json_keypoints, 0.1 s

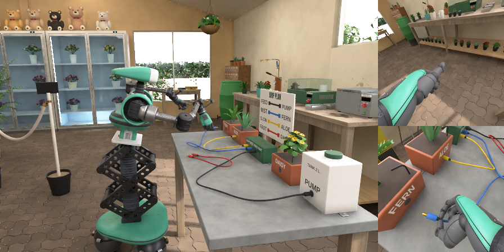R 582 24 890, 35 41 -84, 14 -91 -39, 0, tips 18 36 107, 20 53 109, 6 45 62, -10 43 56, -22 42 51. L 437 456 968, 31 -21 -93, -56 -83 0, 0, tips 65 -96 80, 22 -56 84, 5 -57 88, -12 -53 84, -29 -50 73. Base. Camera 167 -1824 1324, 13 97 -21, 99 -14 -2
{"right": {"points": [540.7, -25.8, 991.5, 581.1, 32.8, 894.4, 583.9, 14.6, 886.6], "thumb": [17.9, 36.0, 107.0], "index": [20.1, 52.8, 108.7], "middle": [6.3, 45.2, 62.2], "ring": [-9.7, 43.1, 55.6], "little": [-22.0, 41.8, 50.9]}, "left": {"points": [400.3, 481.0, 1079.6, 431.4, 447.3, 968.2, 442.7, 463.8, 968.2], "thumb": [64.5, -96.1, 79.8], "index": [22.4, -56.2, 84.0], "middle": [5.0, -57.1, 88.5], "ring": [-12.0, -53.2, 83.6], "little": [-29.3, -49.7, 72.5]}, "base": [0.0, 0.0, 0.000]}

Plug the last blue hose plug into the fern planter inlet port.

{"right": {"points": [555.3, -23.5, 983.5, 601.7, 34.4, 888.7, 602.1, 16.4, 880.0], "thumb": [18.9, 48.0, 100.0], "index": [21.2, 40.8, 100.7], "middle": [6.3, 45.1, 62.8], "ring": [-9.8, 43.3, 55.5], "little": [-21.7, 41.9, 50.9]}, "left": {"points": [400.4, 481.0, 1079.8, 431.5, 447.3, 968.4, 442.7, 463.8, 968.4], "thumb": [64.6, -96.1, 79.8], "index": [22.3, -56.7, 84.1], "middle": [5.0, -56.7, 88.1], "ring": [-11.9, -53.2, 83.6], "little": [-29.5, -48.9, 72.3]}, "base": [0.1, 0.1, 0.000]}
